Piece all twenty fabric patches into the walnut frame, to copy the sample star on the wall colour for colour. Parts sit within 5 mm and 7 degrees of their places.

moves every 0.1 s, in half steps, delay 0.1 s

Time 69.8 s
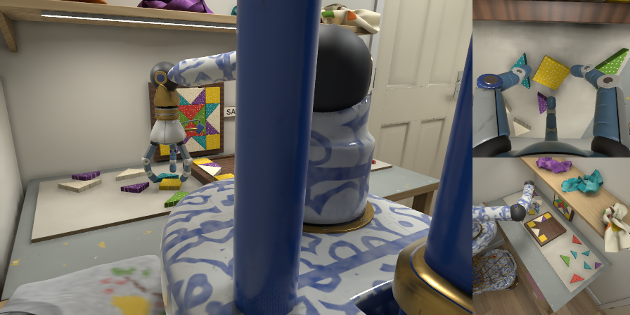C517 R457578447500600500503500400069t500457646i536521646m463521646e536502431

R500514500t500500501i501500500m499500500
R500504500
Ri502501500
hold
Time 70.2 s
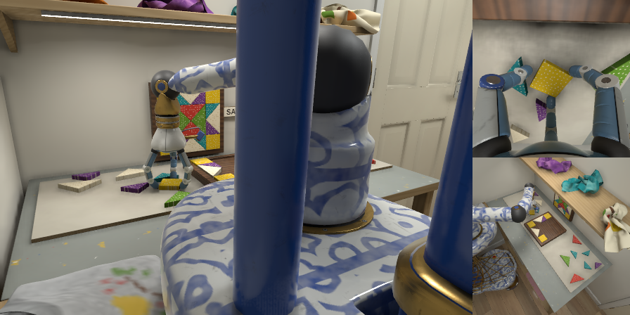C517 R457582447499600500503500400068t500458647i536520646m464520646e536504431

Rt500504499i498499500m502499500
Rt500509499i492496500m507496500
Rt500513499i490494500m510495500
Rt500512500i497498500m503499500
Rt500501500i497499499
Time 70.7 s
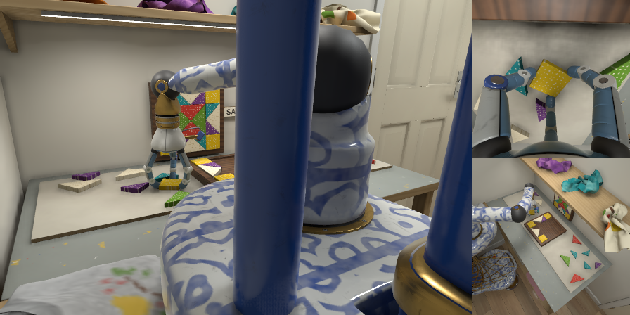C517 R457582447499600500503500400058t500465647i533519647m466519647e536504431

Rt500501499i494497498m506497499
R500498500i493496498m506496498
R500482500
R502466502500502500500i494498499m505498499
R510456510500512500500
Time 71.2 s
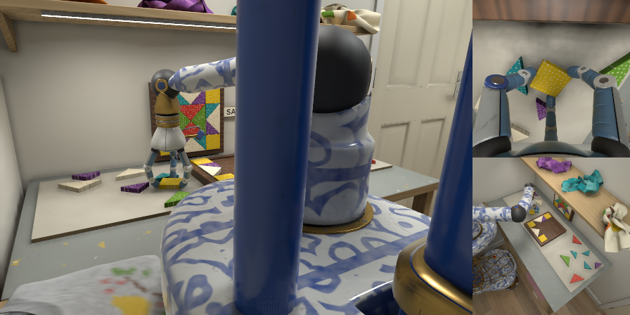C517 R457580447499600500503500400058t500464647i533518647m466518646e536503431

R518454518500526500500
R529466531500544500500e520486496
R537482543500556500500e524498497
R547492551498566502500e530496495
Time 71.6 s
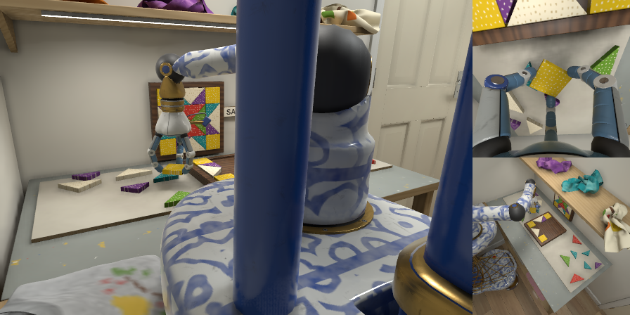C517 R461572451499600500484500401059t500464647i533519647m466518647e539498430

R551498555500574500500e526494495
R553500555500576500500e524494495
R551500555500576500500e522496494
R553498555500576500500e518500496
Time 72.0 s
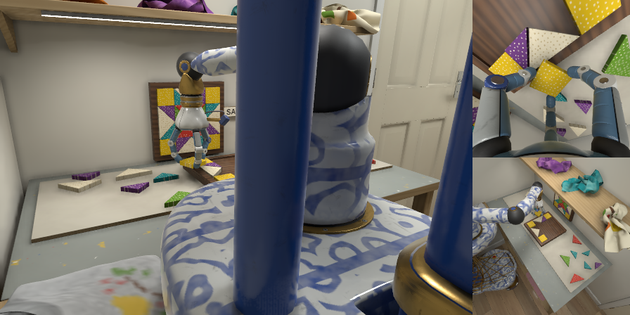C517 R472571463499600500435499424059t500464647i533519647m466518647e545497429

R553500557500576500500e516502496
R553500557500576500500e514502496
R553500555500576498500e506498498
R553500555500578498500e504500498
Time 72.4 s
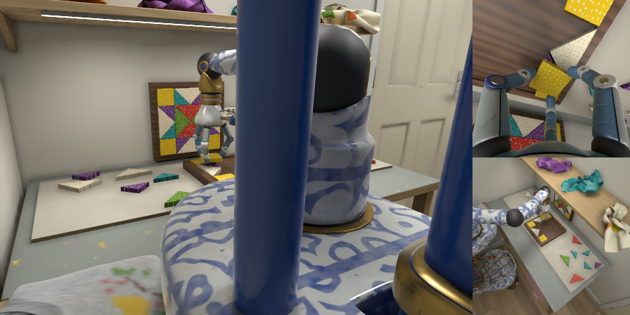C517 R483571475499600499404498472059t500464647i533519647m466518647e549497428

R551498557502576500500e502504500
R553498557502576500500e500502500
R553500555500576500500e494504502
R551500555500576500500e488508504
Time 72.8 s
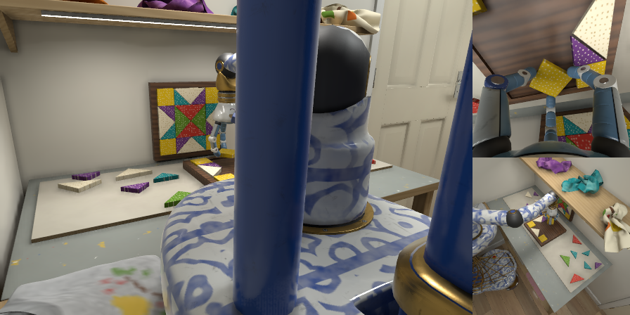C517 R495571488499600500405499530059t500464647i533519647m466518647e549498428

R549500555502574498500e482510506
R545500549502564498500
R537502539502552500500
R523504525502534500500
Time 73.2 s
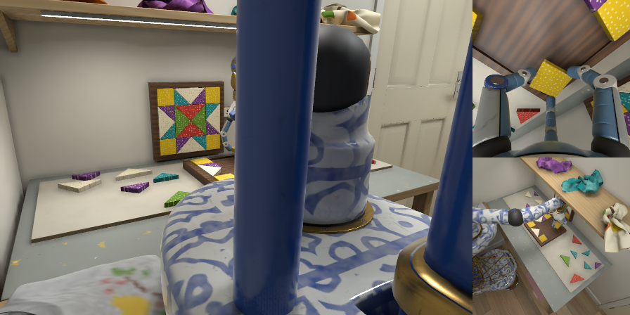C517 R505571500499600499434500576059t500464647i533519647m466518647e545500429

R512506512502518498500
R504506506
R500502502500502500500
Rm506499499
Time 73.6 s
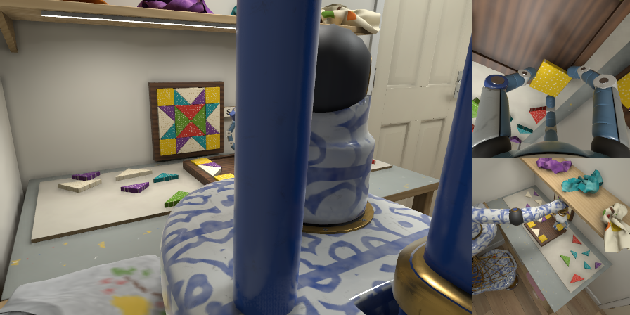C517 R509572503499600500449500586059t500464647i533519647m466518647e543501430

hold
R500500500
hold
hold
R502504496500498500500
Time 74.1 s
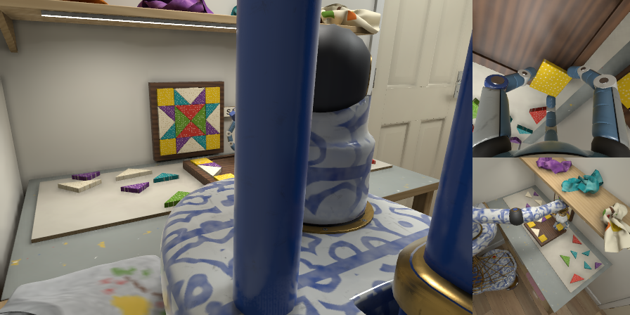C517 R509572503499600500449500586059t500465647i533519647m466519647e543501430

R502512494500496500500
R502518496
R500520500
R502512504
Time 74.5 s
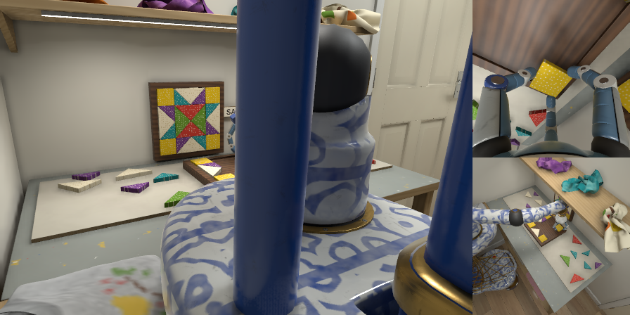C517 R509575502499600500447500585059t500465647i533519647m466519647e544502429

R504504506
hold
R500500502
hold
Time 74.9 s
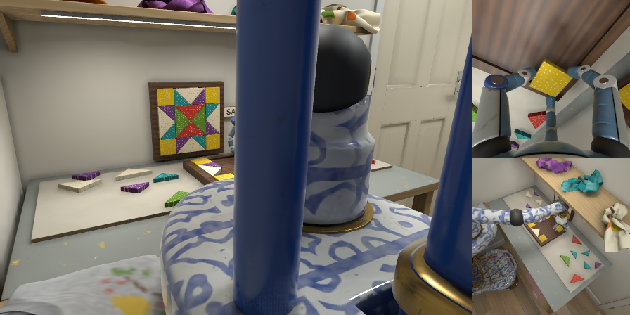C517 R509577503499600500448500585059t500465647i533519647m466519647e543503430

hold
Ri496499499m504499499
Rt500501500i499500500m501500500
Rt500499500i501500500m499500500
Rt500498500i501501500m499501500
Rt500498500i501501500m498501500
Rt500497500i502502500m498502500
Rt500493500i505503500m495503500
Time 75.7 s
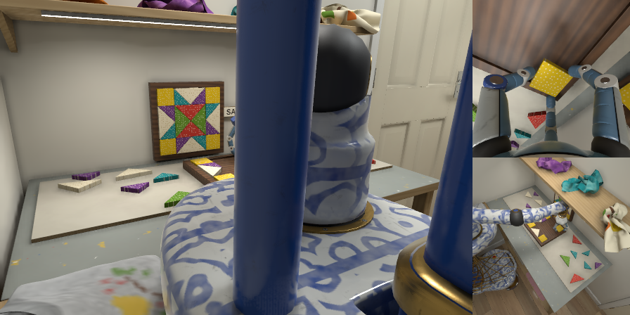C517 R509577504499600500447500585062t500463647i535519647m465519647e543503430

Rt500494500i504503500m497502500
Ri502501500
Rm500501500
R500498500
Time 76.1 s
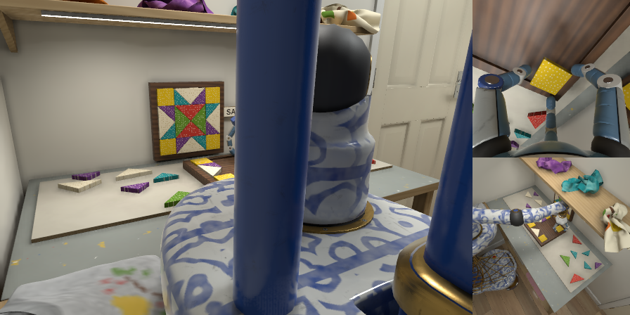C517 R509577504499600500447500585072t500456647i539522647m462521647e543503430

R500484500
R496470498
R482478490500496500500
R464492481500492500500e502498500
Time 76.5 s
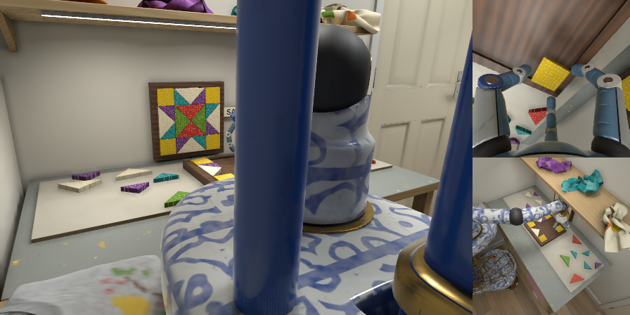C517 R509573503499600500447499585072t500456647i539522647m462522647e543502430

R443500469500488500500
R425500458498482500500
R411498450498480500500
R403500446500478500500e476492503
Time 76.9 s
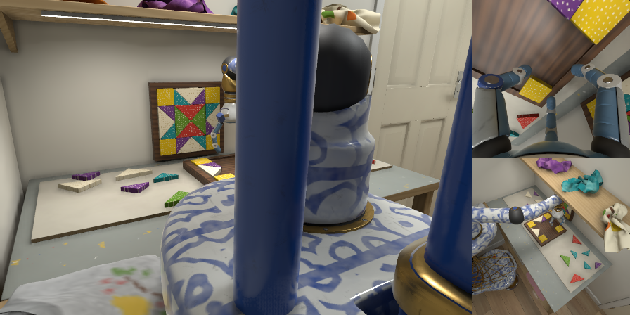C517 R495572496499600499438500578072t500456647i539522647m462522647e542500430

R401500444500476500500e470496503
R399500442500476500500e460498505
R397498442498478502500e452498505
R399498444498478502500e448500503
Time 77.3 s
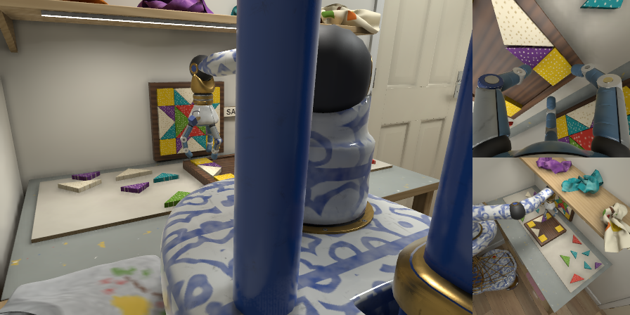C517 R473573483500600500425500566072t500456647i539522647m462522647e535498430

R399500444500476502500e446500501
R399502442500476500500e438502499
R399500444500478500500e430506496
R399500444500478502500e426506494
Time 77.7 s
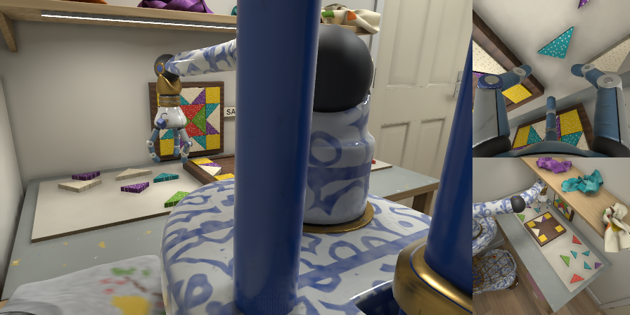C517 R451572470500600500415500552072t500456647i539522647m462522647e523498431

R399498444500476502500e426504488
R399498444500476502500e420506484
R399500442500478500500e414510478
R399500442500478500500e413508470
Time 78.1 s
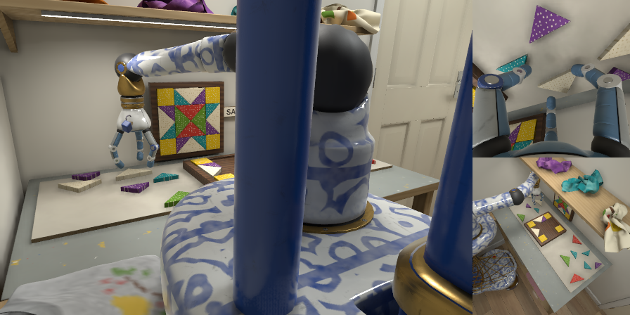C517 R429572458500600499407500536072t500456647i539522647m462522647e506499428

R399500444500478502500e413512464
R401498446502478502500e413516458
R413500450502480502500e419512456
R433504461500484502500
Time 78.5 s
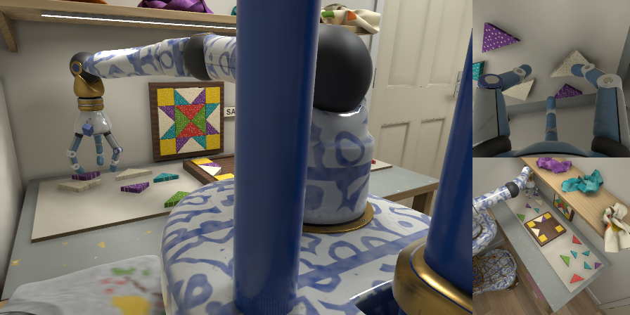C517 R407572446500600499402500520072t500456647i539522647m462522647e486502420

R457506475500490500500
R476506487502494500500
R490504496
R498502500
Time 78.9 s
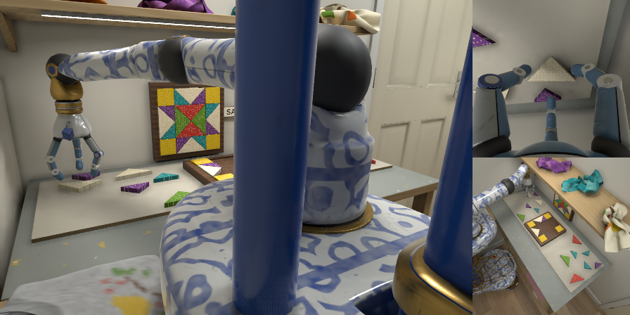C517 R399574441500600499401500514072t500456647i539522647m462522647e475504412

R500502500
hold
hold
hold
R500518500t500505500i495498500m504497500
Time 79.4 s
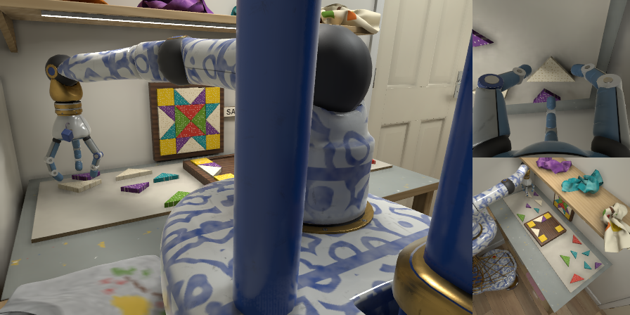C517 R398574441500600500401500514072t500456647i539522647m462522647e474504412

R502538500
R502538500t500505500i495498500m504498500
R502526500t500505500i495497500m505498500
R500514500t500502499i497498499m503499499
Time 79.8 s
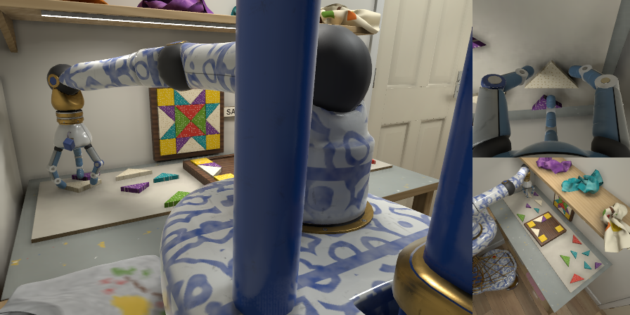C517 R399580441500600500401500514063t500461647i534520647m465520647e474507412

Rt500504499i495497499m505497499
R500500500t500501500i499499500m501499500
Rt500504499i496497499m504498499
Rt500501501i499499501m501499501
Rt500506500i494497500m506497500
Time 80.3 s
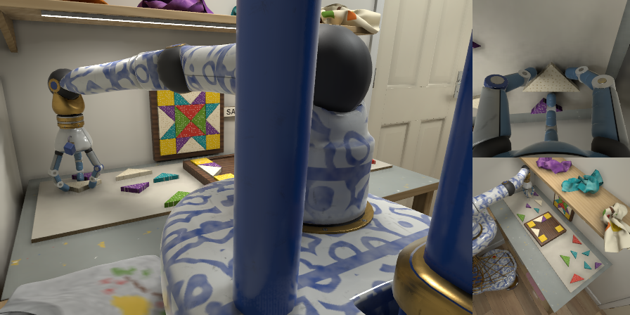C517 R399582441500600500401500514052t500466646i529517646m471517646e474508412

Rt500510501i491495501m509495501
Rt500502499i497498499m503498499
Rt500502499i495497498m504497498
hold
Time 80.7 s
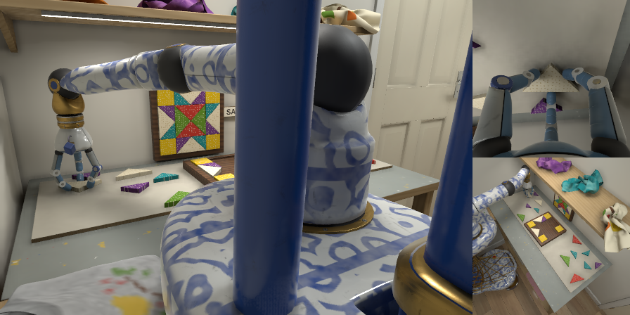C517 R399582441500600500401500514044t500470647i525515647m474515647e474508412

R500496500t500503499i496498499m504498499
R500482500
R504466502
R520454510
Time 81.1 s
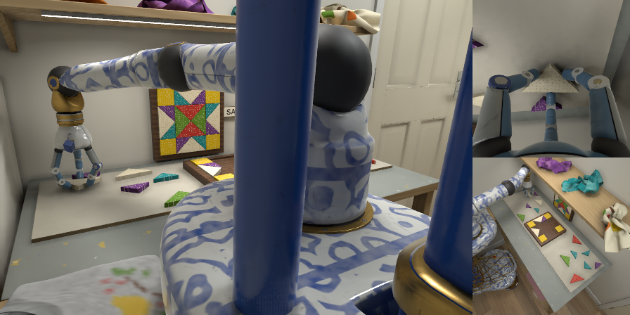C517 R399580441500600500401500514043t500470646i525514646m474514646e474507412

R538452521500498502500e545472533
R559466533e565480543
R579482544500496500500e579482546
R593492552e587486544
